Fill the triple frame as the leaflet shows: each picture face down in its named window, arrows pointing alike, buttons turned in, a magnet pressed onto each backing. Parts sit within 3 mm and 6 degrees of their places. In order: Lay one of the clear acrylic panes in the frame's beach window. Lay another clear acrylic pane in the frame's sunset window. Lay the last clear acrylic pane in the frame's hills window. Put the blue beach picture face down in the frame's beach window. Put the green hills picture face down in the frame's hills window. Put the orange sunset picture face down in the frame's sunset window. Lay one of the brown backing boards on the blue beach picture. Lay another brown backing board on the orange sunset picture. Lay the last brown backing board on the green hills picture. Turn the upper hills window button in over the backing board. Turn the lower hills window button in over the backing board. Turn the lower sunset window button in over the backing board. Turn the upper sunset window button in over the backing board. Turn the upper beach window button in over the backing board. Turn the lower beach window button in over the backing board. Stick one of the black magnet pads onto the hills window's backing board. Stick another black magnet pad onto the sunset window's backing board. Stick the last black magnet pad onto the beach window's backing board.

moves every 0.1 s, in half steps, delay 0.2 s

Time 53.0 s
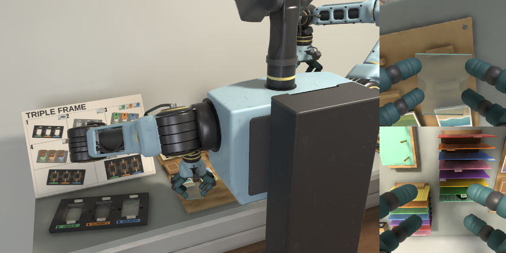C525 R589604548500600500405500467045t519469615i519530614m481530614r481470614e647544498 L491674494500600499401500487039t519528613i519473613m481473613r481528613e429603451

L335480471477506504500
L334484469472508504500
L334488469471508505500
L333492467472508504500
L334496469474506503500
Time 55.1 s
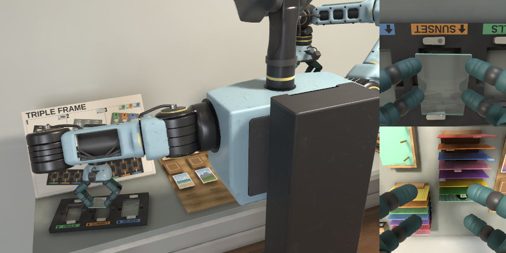C525 R589604548500600500405500467045t519469615i519530614m481530614r481470614e647544498 L423672481496596472400494495039t519528613i519473613m481473613r481528613e423592424

L503526498517500502500
L503520498516500500500
L503516498512500497500
L503514498510498494500
L502514499510498490500
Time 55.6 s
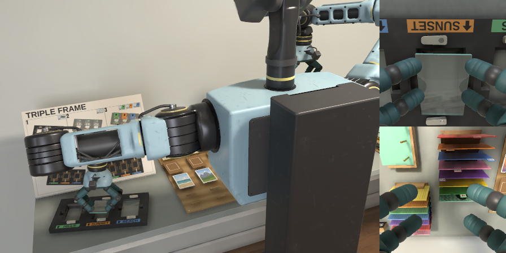C525 R589604548500600500405500467045t519469615i519530614m481530614r481470614e647544498 L423676481496598480400494495039t519528613i519473613m481473613r481528613e423592421

L502514499507498489500
L499510498507498492500
hold
hold
L502500499
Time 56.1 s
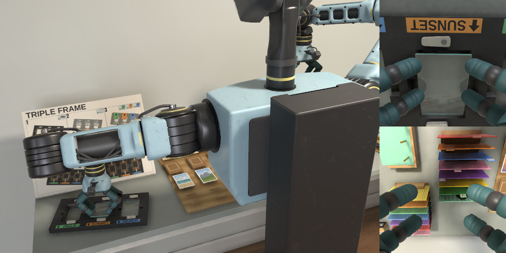C525 R589604548500600500405500467045t519469615i519530614m481530614r481470614e647544498 L423679481502599485400501493039t519528613i519473613m481473613r481528613e423592419

hold
Lt500497498m500503499r500495498
hold
hold
hold
L502498499
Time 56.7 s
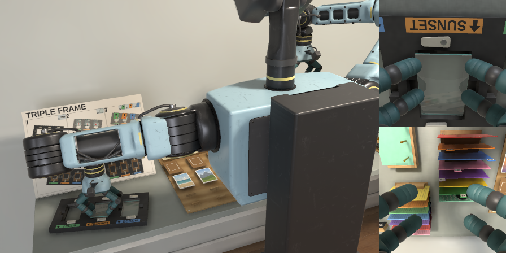C525 R589604548500600500405500467045t519469615i519530614m481530614r481470614e647544498 L424679481502599486400501493039t519528612i519473613m481472614r481528613e423592419

L503498501
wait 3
Lt500499500i500502499m500502499r500498499
L502498499t500500501i500501500m500501500r500501500
L502496499t500502502i500497503m500497503r500502502
L502494499
L501490497t500502502i500498501m500499501r500502502
L501486497t500502501m500500499
